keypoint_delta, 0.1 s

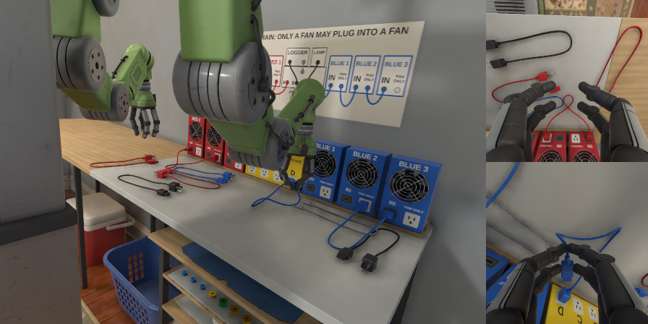R 175 258 783, 0 100 4, -100 0 4, 0, tips 18 -7 147, 18 8 147, -18 16 146, -18 -15 145. L -339 188 1006, 5 100 7, -76 0 65, 34, tips 18 25 147, 18 -25 147, -18 -25 147, -18 25 147. Base. Camera 344, 2 26 97, 100 -9 0

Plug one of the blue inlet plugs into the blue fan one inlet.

R505515515504499495506499507t500531480i500459469m500460475r500538477 L500500500496500503503500497t500500501i500500500m500500500r500500500 B500500500
